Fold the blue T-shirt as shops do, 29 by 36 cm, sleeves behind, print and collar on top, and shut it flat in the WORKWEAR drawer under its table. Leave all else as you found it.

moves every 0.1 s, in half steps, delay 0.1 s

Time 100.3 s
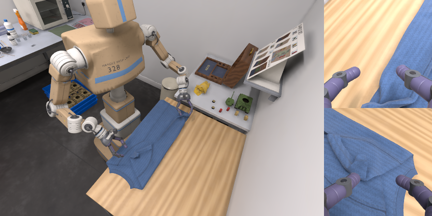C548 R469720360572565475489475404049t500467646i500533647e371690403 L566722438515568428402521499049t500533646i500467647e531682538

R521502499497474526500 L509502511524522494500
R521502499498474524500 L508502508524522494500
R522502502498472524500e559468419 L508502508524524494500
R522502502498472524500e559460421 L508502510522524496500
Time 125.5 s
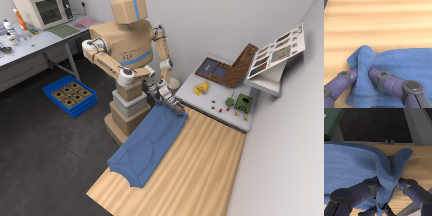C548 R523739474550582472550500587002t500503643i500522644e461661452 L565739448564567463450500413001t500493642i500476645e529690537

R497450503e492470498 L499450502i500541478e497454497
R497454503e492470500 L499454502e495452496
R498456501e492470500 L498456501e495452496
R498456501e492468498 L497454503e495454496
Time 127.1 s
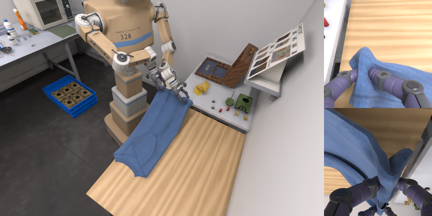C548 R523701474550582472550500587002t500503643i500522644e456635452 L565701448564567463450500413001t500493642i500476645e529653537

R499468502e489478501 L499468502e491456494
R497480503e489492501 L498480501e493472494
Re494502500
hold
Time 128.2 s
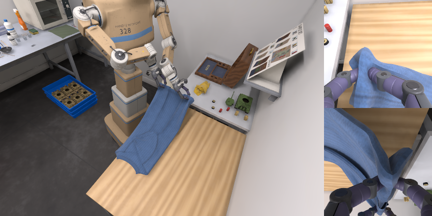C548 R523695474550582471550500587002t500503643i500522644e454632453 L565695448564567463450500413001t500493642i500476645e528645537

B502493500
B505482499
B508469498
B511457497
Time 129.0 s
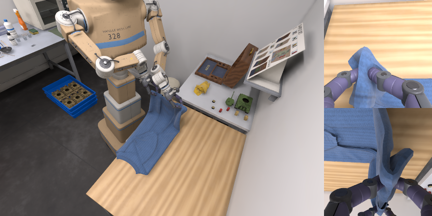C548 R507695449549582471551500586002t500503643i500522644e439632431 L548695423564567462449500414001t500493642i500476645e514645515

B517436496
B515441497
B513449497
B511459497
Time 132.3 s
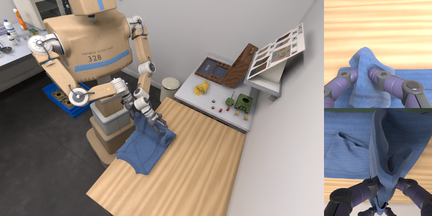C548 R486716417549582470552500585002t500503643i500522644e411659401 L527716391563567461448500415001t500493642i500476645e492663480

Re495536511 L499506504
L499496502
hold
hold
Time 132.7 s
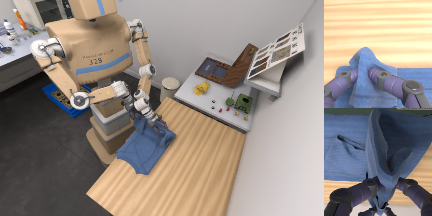C548 R486718417549582470552500585002t500503643i500522644e410667403 L527718391563567461448500415001t500493642i500476645e493668480

hold
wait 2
B501497500
B504487499
B509472497
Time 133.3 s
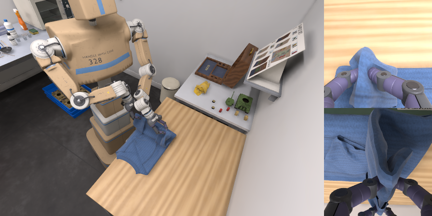C548 R486718417549582470552500585002t500503643i500522644e410667403 L527718391563567461448500415001t500493642i500476645e493668480

B513459496
B514455496
R496496499 B513459496
B509471497
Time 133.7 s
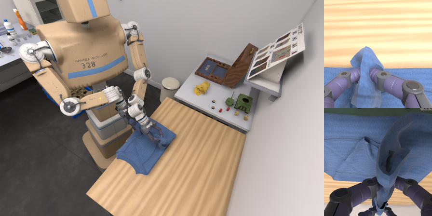C548 R477718402549582470553500585002t500503643i500522644e401667389 L517718376563567461447500415001t500493642i500476645e484668465

B504487499
hold
hold
hold
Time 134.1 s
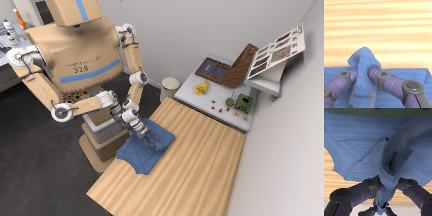C548 R473718396549582470553500585002t500503643i500522644e397667383 L513718369563567460447500415001t500493642i500476645e481669459

hold
hold
hold
hold
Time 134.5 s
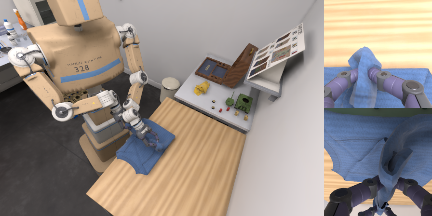C548 R473718396549582470553500585002t500503643i500522644e397667383 L513718369563567460446500416001t500493642i500476645e481668459

L499496504
hold
hold
R498500501e498506499 L499502502
R498512501e493526504 L499514502e497514497
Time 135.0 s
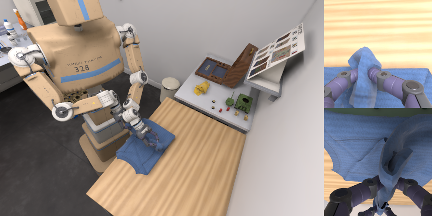C548 R473718396549582470553500585002t500503643i500522644e397667383 L513718369563567460447500416001t500493642i500476645e481668459

R498530501e490548508 L497530503e499530498
R498544501e486558505 L497544503e497542497
R498554501e485560500 L499552502e493544496
R498546501e487554501 L499546502e495542496
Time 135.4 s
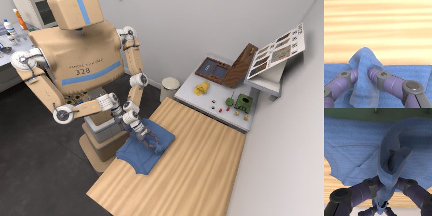C548 R473724396548582470553500585002t500503643i500522644e395676384 L513725369563567460447500415001t500493642i500476645e480674459

R498540501e491554504 L499540504e499540498
R499536504e491552504 L497534503e501540498
R499532504e492556508 L499532502e503540497
R498520501e491560518 L499522502e507536498
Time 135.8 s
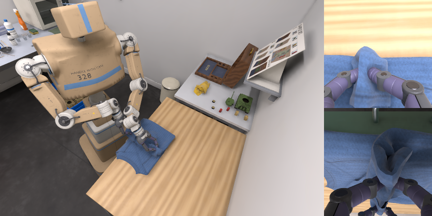C548 R473734396548582470553500585002t500503643i500522644e392688386 L513734369563567460447500416001t500493642i500476645e480683459

Re492538514 L499506502
hold
hold
hold
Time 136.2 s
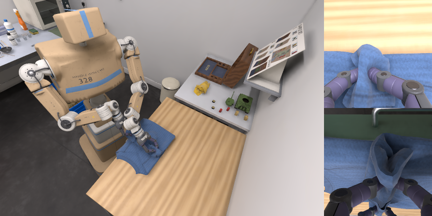C548 R473737396549582470553500585002t500503643i500522644e391696389 L513737369563567460447500416001t500493642i500476645e482688459

hold
hold
hold
B501497500
B504487499
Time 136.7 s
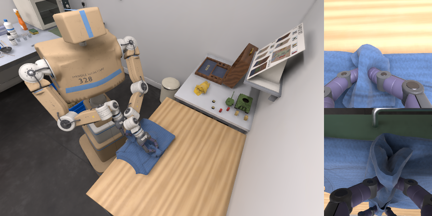C548 R473737396549582470553500585002t500503643i500522644e391696389 L513737369563567460447500416001t500493642i500476645e481688459

R498498499 B508475498
B510468497
B509473498
B505485499
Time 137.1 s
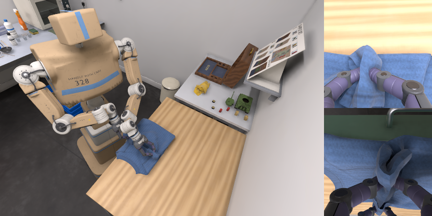C548 R468737388548582469554500584002t500503643i500522644e385696381 L508737361562567460446500416001t500493642i500476645e476688450

hold
hold
hold
hold
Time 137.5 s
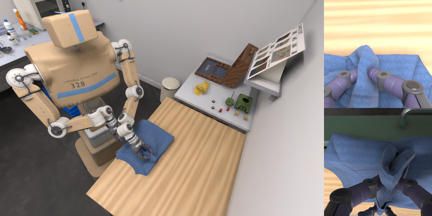C548 R466737385548582469554500584002t500503643i500522644e384696378 L506737358563567460446500416001t500493642i500476645e475688448

hold
hold
hold
hold
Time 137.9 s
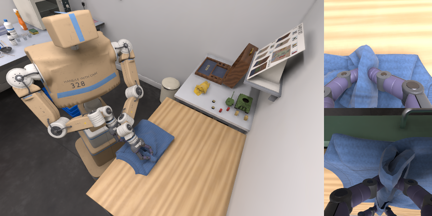C548 R466737384548582469554500584002t500503643i500522644e384696378 L506737357563567460446500416001t500493642i500476645e475688447

hold
R499500502 L499498504
R499502502 L500500506
R499504502 L500500506
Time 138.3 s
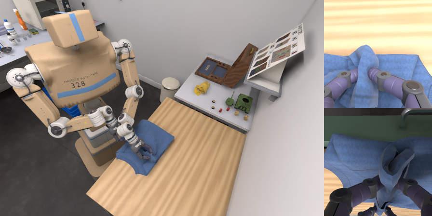C548 R466737385548582469554500584002t500503643i500522644e384696377 L506737357563567460446500416001t500493642i500476645e475688447

R499504504 L500500506
hold
hold
hold
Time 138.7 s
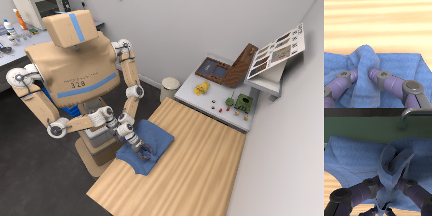C548 R466739385548582469554500584002t500503643i500522644e384695376 L506738358563567460446500416001t500493642i500476645e475688448

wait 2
Rt500522484i500461480 Lt500481485i500539480
Rt500501496i500478492 Lt500502498i500522492
Rt500471504i500506502 Lt500528505i500496501
Rt500459504i500521503 Lt500547504i500481502
Rt500461502i500528503 Lt500546502i500474502
Rt500476499i500519501 Lt500527499i500481501
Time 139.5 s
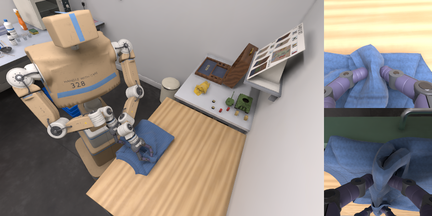C548 R466739385548582469554500584030t500479646i500525646e384695376 L506738358563567460446500416028t500519646i500474645e475688448

Rt500491499i500507499 Lt500508499i500492500
Li500499500
hold
hold
hold
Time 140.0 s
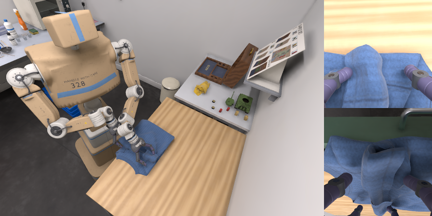C548 R466739385548582469554500584070t500456646i500543646e384695376 L506738358563567460446500416071t500544646i500457646e475688448

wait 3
R501496502 L503496505
R507496506 L504496509
R512496508 L508498515
R514496508 L510498517
R514500508 L510500517
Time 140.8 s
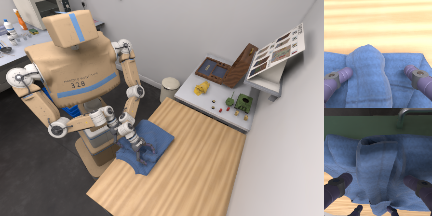C548 R468739386548582469554500584070t500456646i500543646e385694377 L507738360562567460446500416071t500544646i500457646e477689449

R511506507 L508506515
R507512504 L505512512
R504514501 L502514509500502500500
R499510496500500500500 L498510501500504500500
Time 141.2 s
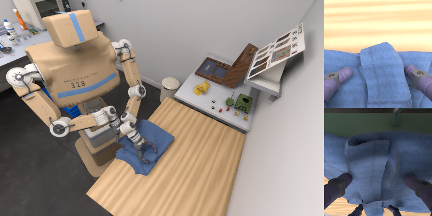C548 R470740387548582469554500584070t500456646i500543646e387692376 L509740362562567460446500416071t500544646i500457646e478691452

R492504490 L493504494500506500500
R489500487 L489500489500506500500
R488498484 L487498488500506500500
R486498482i500499501 L485494486498506499500
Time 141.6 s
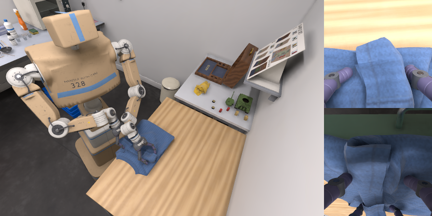C548 R470742385548582469554500584071t500456646i500544646e387691374 L508742361561567458443500418071t500544646i500457646e477691452

R486496482 L483494485498508499500
R488494484 L485492488500510500500
R489492487 L487490488500512500500
R491492489 L488490491500510500500
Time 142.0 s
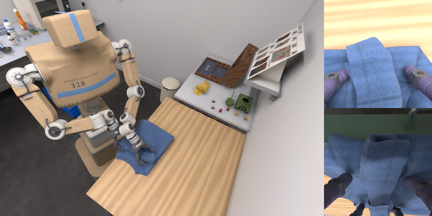C548 R467742381548582469554500584071t500456646i500544647e384692372 L505742358559567454439500421071t500544646i500457646e476691451

R492492492 L489492495500508500500
R493492494 L492492498500506500500
L496494499500504500500
hold
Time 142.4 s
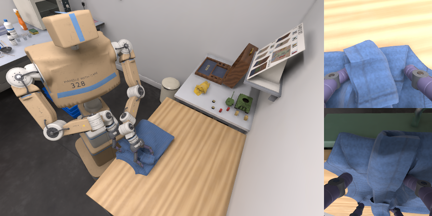C548 R466741379548582469554500584070t500456646i500543647e382692371 L503740356556567451434500425071t500544646i500457646e477691451

L498496501
hold
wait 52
R496494499 L498494501500502500500
R495492496 L494490498500506500500
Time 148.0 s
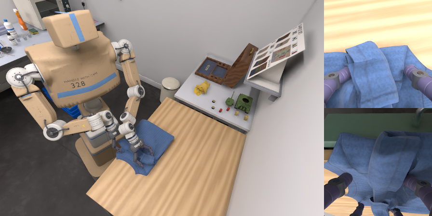C548 R466741379548582469554500584070t500456646i500543647e382692371 L503740356555567450433500426071t500544646i500457646e477691451

R491490494 L491486495500510500500
R488488491 L487484494498512499500
R485488488 L486484492498512499500
R485490486 L486486490500512500500
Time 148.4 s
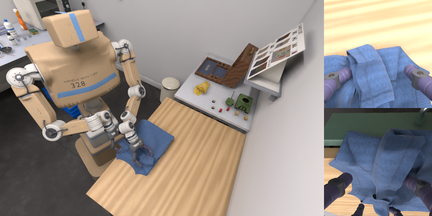C548 R464739377548582469554500584070t500456646i500543647e381693371 L501738354552567446428500431071t500544646i500457646e478692453

R485492486 L486488490500512500500
R487490486 L486490490500512500500
R487492486 L486492490500510500500
R486492484 L484492489500510500500e502494494
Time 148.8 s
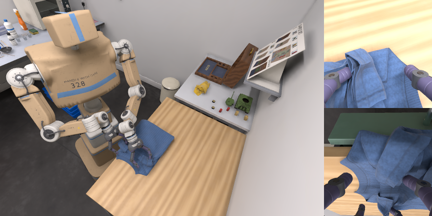C548 R462738373548582469554500584070t500456646i500543647e379695371 L498736351547567442422500437071t500544646i500457646e478692453

R486494484 L484494489500510500500e502494494
R488496484 L487496488500512500500e500494494
R488498484 L487498488500512500500
R488500484 L486500490499510502500
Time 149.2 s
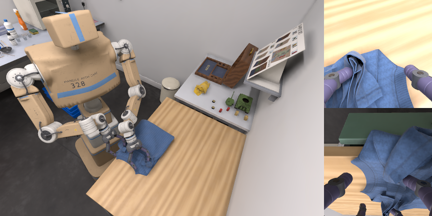C548 R459737370548582469554500584070t500456646i500543647e376695369 L496736348543567439418500443071t500544646i500457646e478691452

R488504484 L486504492499510502500
R491506487 L488508492500510500500
R491508489 L489512493500510500500
R492510492 L491512494498508499500
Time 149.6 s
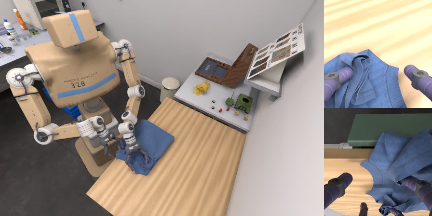C548 R457739366548582469554500584070t500456646i500543647e373695366 L493738346538567436414500449071t500544646i500457646e477691451

R494512492 L495514496498506499500
R497512495 L496516499500504500500
R499510498 L496514501
R500506500 L498512501500502500500
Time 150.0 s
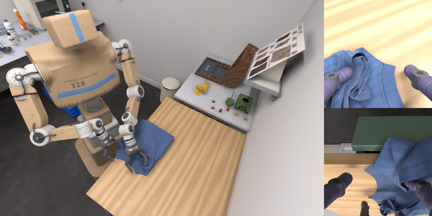C548 R456742364548582469554500584070t500456646i500543647e370693363 L492741345535567435412500452071t500544646i500457646e476691450

R499504502 L499508502
R499502502i500500499
L499500502
hold
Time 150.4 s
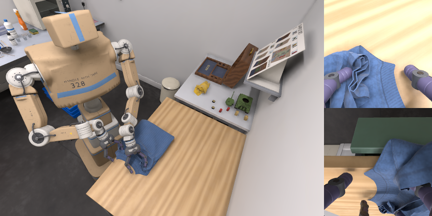C548 R457743364548582469554500584070t500456646i500543647e370693362 L492743344535567434412500453071t500544646i500457646e475690450

hold
Li500501501
hold
hold
hold
Ri500500501
hold
hold
R501498502
Li500502500
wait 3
R498494501497500497500 L501496504
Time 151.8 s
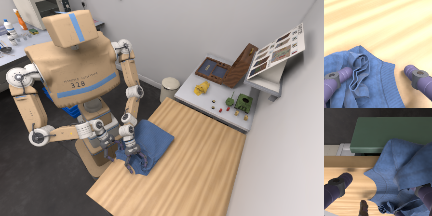C548 R457743364548582469554500584070t500456646i500543647e370693362 L492743344535567435412500453071t500544646i500457647e475690450

R498490501495500495500 L501492504
R495486503492500490500 L499486502498500499500
R495484505490500485500i500500499 L499480502496500499500
R494486507486500482500 L498482501494502498500
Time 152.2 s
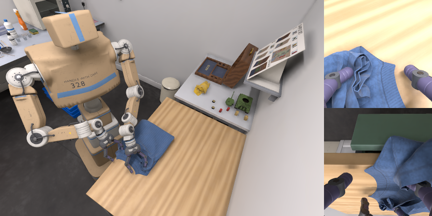C548 R457742364552579467554500584070t500456646i500543647e368692360 L492742344535567434412500453070t500544646i500458647e475691450

R493490504487500480500 L496486501492504498500
R492494498489500480500 L493492496492506498500i500499500
R489498489490500483500 L491496494493506496500
R487502486492500485500 L490498491495508496500
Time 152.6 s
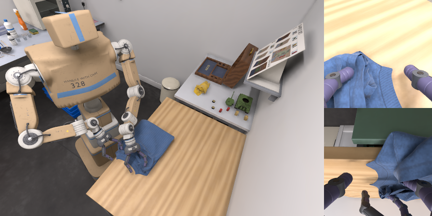C548 R456740364561568460554500584070t500456646i500543646e367682351 L491740344535563431411500455069t500544646i500458647e477691452

R485504486491500487500 L488498491494508498500
R486506490491500487500 L488500492494508498500
R489508489491500487500 L489504495494508498500
R492512490492500490500 L491508495494508498500
